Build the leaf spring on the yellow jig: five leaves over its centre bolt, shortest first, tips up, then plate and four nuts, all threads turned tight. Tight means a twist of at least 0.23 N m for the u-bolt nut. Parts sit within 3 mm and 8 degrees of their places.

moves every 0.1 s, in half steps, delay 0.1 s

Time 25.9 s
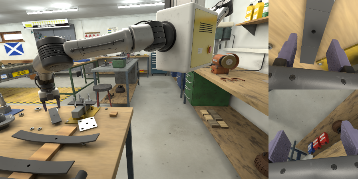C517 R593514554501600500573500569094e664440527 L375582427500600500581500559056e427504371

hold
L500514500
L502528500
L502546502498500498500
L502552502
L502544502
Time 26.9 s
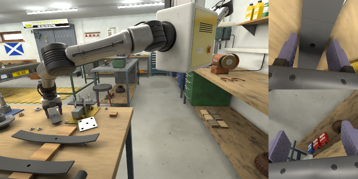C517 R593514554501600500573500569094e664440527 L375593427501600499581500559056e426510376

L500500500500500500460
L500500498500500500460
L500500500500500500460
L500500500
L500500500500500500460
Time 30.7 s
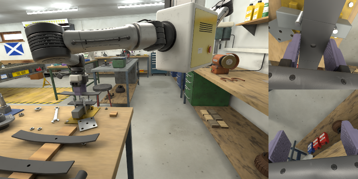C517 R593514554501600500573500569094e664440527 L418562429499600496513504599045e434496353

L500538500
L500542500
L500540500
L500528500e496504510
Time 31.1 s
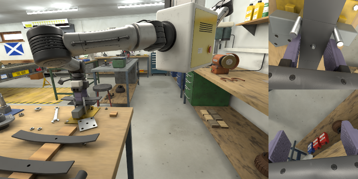C517 R593514554501600500573500569094e664440527 L419569429500600496512504599045e433498354

L498520500500500500511e496496506
L498510500e498498504
hold
hold
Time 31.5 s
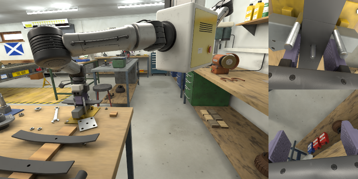C517 R593514554501600500573500569094e664440527 L418574429500600496512504599050e432499356

hold
hold
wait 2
L500484500
L500466502
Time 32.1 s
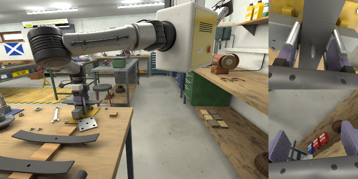C517 R593514554501600500573500569094e664440527 L418574429500600496512504599056e433499356

L500442502
L498432502500502500474
L488442504500508500500
L474462505500516500500
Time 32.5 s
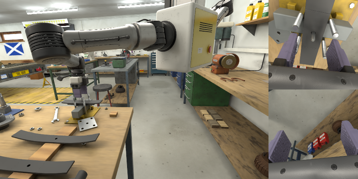C517 R593514554500600500573500569094e664440527 L418562430499600497513503599056e433496354

L454482507500530498500
L434494508502542498500
L412506512502556498500
L396512511502564498500
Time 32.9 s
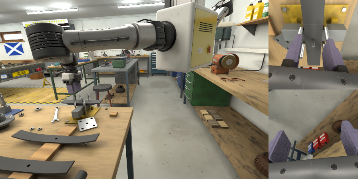C517 R593514554500600500573500569094e664440527 L407559431500600498536502593036e432496355

L390522513502570500500e479508549
L392530511502568500500e479510555
L402542511502562500500e478516561
L416556510502554500500e482522560
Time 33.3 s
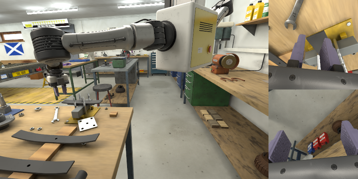C517 R593514554501600500573500569094e664440527 L385564433501600499574500567030e428497365

L436572506502542502500e484528558
L456580505502528502500
L478570501500514502500
L492550502
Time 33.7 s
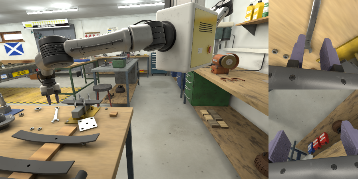C517 R592514554501600500573500569094e664440527 L373578434501600500589499545030e425503377

L498526500
L500512500
L500504500500500500500
hold
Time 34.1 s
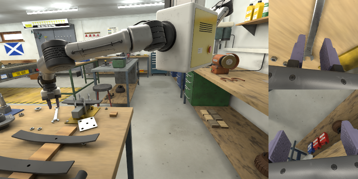C517 R593514554501600500573500569094e664440527 L373583435500600500590500544030e425506379

L500500500
hold
L500502498
L500514500
L498528500500502500500
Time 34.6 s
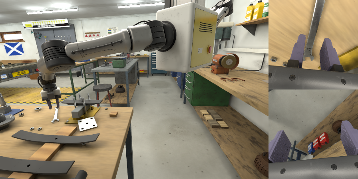C517 R592514554500600500573500569094e664440527 L373584434500600500590500544030e425506380

L500544502
L500554500
L500544500500502500500
L500526500
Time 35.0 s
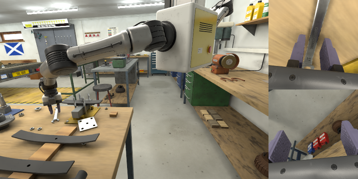C517 R593514554501600500573500569094e664440527 L373593434500600500590500543030e425510382

L500510500
hold
hold
L498500500500500502470
hold
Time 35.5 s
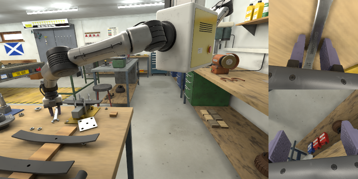C517 R593514554501600500573500569094e664440527 L373595434500600500590500543030e425512384

hold
hold
L500500500
hold
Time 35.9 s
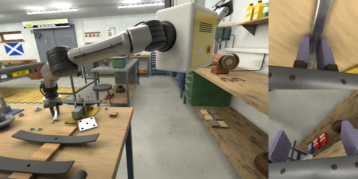C517 R593514554501600500573500569094e664440527 L373595435499600500590501543017e425512384

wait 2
L500484500
L502466496500498500500
L505444478500490500500
L509438456500482498500
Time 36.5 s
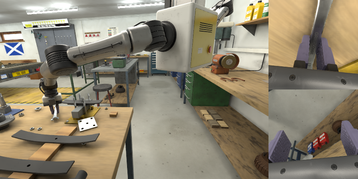C517 R593514554501600500573500569094e664440527 L373592434499600500590501543017e425511382

L516452424500470498500
L522478405500460498500e522468413
L522512407500462500500
L518536426500470500500
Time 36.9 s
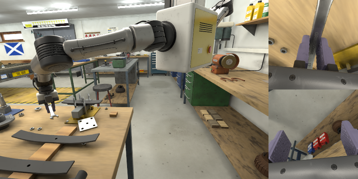C517 R593514554500600500573500569094e664440527 L377583418500600500578500563017e428504367

L511552458500482500500
L504554484
L500540498
L498522500500500500511
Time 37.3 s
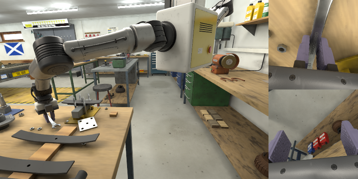C517 R593514554500600500573500569094e664440527 L379593411500600500570500571017e430505362

L498508500
hold
L500500502
hold
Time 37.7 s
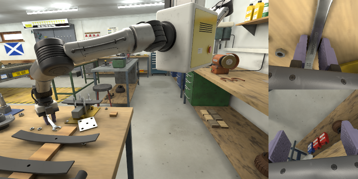C517 R593514554501600500573500569094e664440527 L378595411500600500570500571028e430507363

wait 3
L502488498500500500528
L504476490500498500500
L511468466500492500500
L520466436500484500500
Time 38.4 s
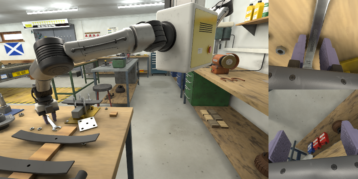C517 R593514554501600500573500569094e664440527 L379594411500600500570500571028e431505362

L530468411500478498500
L537472395500474498500
L539476391500474500500
L539476391500474500500
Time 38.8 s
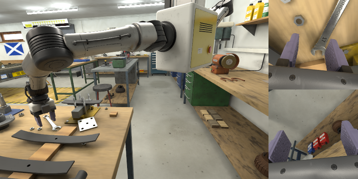C517 R592514554500600500573500569094e664440527 L385586394500600500559500580055e438499347

L539478391500474500500
L537480389500472500500
L539482389500472500500e560466440
L539482389500472498500e559472446
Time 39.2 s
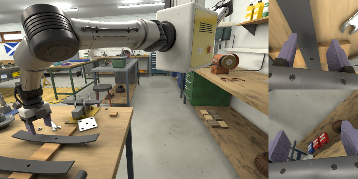C517 R593514554500600500573500569094e664440527 L393582372499600500543500590056e449491333

L539484391500474498500
L537486391500474500500
L537490395500474500500
L532494405500478500500
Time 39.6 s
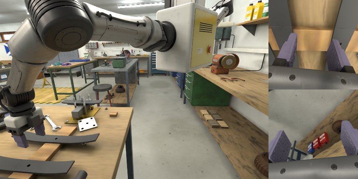C517 R593514554500600500573500569094e664440527 L401578349500600500525500597056e462484322

L524502435500484500500
L513508464500490500500
L504508486
L500504494
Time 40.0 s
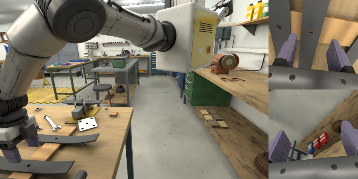C517 R593514554500600500573500569094e664440527 L406578335500600500513500599056e468481319

L500502498
hold
hold
hold
hold
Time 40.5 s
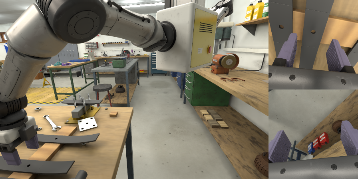C517 R593514554501600500573500569094e664440527 L406579334500600500512500599056e468481319

L500514500
L500530500
L500546502498500500500e478522511
L500552502
L500544502
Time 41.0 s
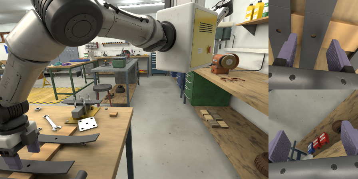C517 R593514554501600500573500569094e664440527 L406583334500600500512500599056e465483320

L500528500
hold
L500502498
hold
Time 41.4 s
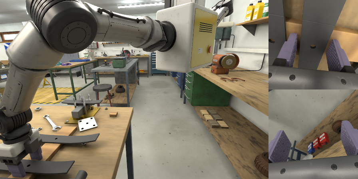C517 R593514554501600500573500569094e664440527 L406591334500600499512501599056e462486322

L500500500500500500460
L500502502500500500460
L500502502500500500460
L500500500
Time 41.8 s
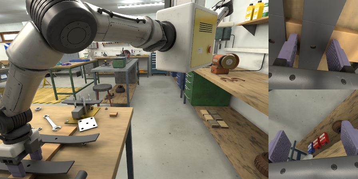C517 R593514554500600500573500569094e664440527 L406591334500600500512500599051e462486322

L500500498500500500460
L500500498500500500490
L500500498500500500490
L500500498500500500490
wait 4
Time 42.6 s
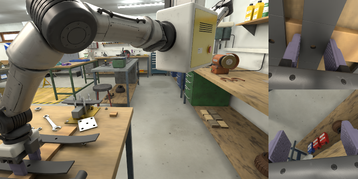C517 R593514554500600500573500569094e664440527 L406591334500600500512500599045e462486322

L500484500
L500468506
L501448528
L505432554
L510432580
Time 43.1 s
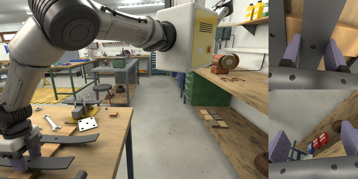C517 R593514554501600500573500569094e664440527 L407586336500600499512501599045e464484321

L512442594e510492494
L513452604
L513454608502500500500
L513458608
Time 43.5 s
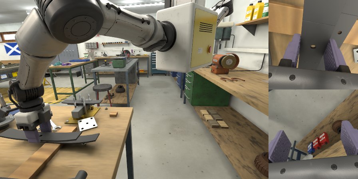C517 R593514554501600500573500569094e664440527 L409574354500600499512501599045e466481320

L513460608
L513462608
L513464608
L513466608
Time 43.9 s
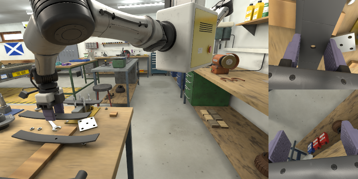C517 R593514554501600500573500569094e664440527 L412566377500600500512500599045e461483323

L513466610
L515468610
L515472610
L513476610
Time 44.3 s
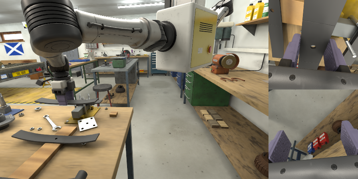C517 R593514554501600500573500569094e664440527 L415560399500600500512500599045e451488331

L513480610
L513490602
L512502588502500500500
L506514558
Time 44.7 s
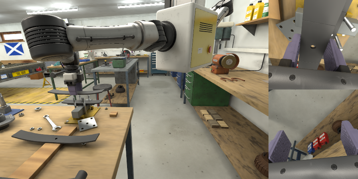C517 R593514554501600500573500569094e664440527 L417557421500600500512500599045e439495344

L503518526
L500514506
L500506500
hold
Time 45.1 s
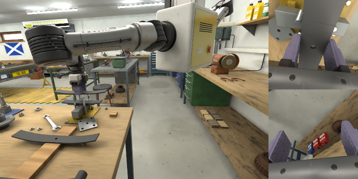C517 R593514554501600500573500569094e664440527 L419560429500600500512500599045e435498351

hold
hold
L496504500500502500500
L494516500
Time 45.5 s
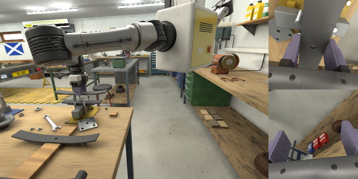C517 R593514554501600500573500569094e664440527 L419561429500600501512499599045e435498351

L496528500
L500532500e496502508
L500536500
L498534500
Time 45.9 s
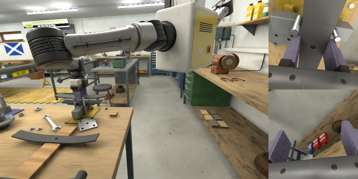C517 R593514554501600500573500569094e664440527 L418568429500600500513500599045e435500352

L500526498
L500518500500500500511
L498508500
hold
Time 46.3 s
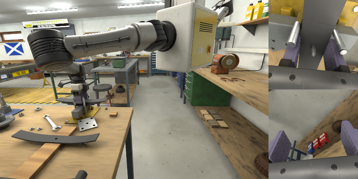C517 R593514554501600500573500569094e664440527 L418573429500600500513500599045e434501353

hold
hold
hold
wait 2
L500486500
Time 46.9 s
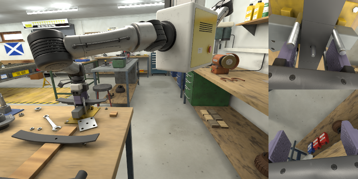C517 R593514554501600500573500569094e664440527 L418573429500600501513499599056e434501353

L500466500
L500440500
L500428494
L497438474
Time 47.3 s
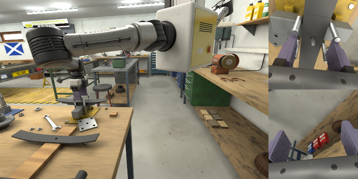C517 R593514554500600500573500569094e664440527 L418565429500600501513499599056e435499352

L493460450
L488488422
L487510402
L487526392
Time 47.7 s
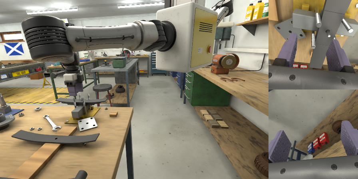C517 R592514554500600500573500569094e664440527 L416558418500600501513499599056e440494343

L487532392
L487538394e549478447
L485540394
L487540396
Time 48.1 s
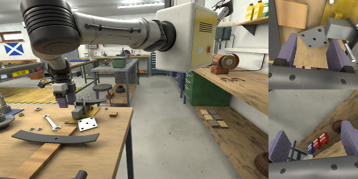C517 R592514554500600500573500569094e664440527 L414565395500600501513499599056e451488331

L487540398
L487544402
L488544412498500500500
L492538438
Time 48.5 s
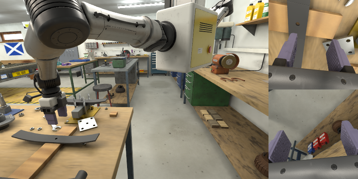C517 R593514554500600500573500569094e664440527 L411574375500600501513499599056e458484325

L495528466
L498516486
L498508494
L500502498
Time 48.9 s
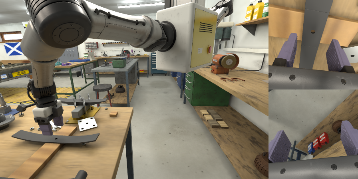C517 R593514554500600500573500569094e664440527 L410579368500600500513500599056e459483324

hold
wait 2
L500512502500498500500
L502528502
L502546502
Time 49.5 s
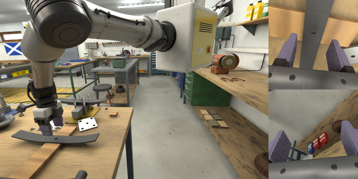C517 R593514554501600500573500569094e664440527 L410580368500600500512500599056e459484325

L502552500
L500542500
L500526500
L500512500
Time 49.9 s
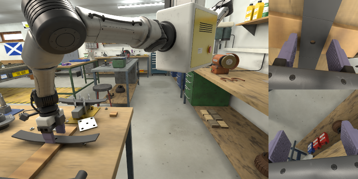C517 R593514554501600500573500569094e664440527 L411589368500600500512500599056e455487328

hold
hold
L500498500500500500460
L500500500500500500460
L500500500500500500460
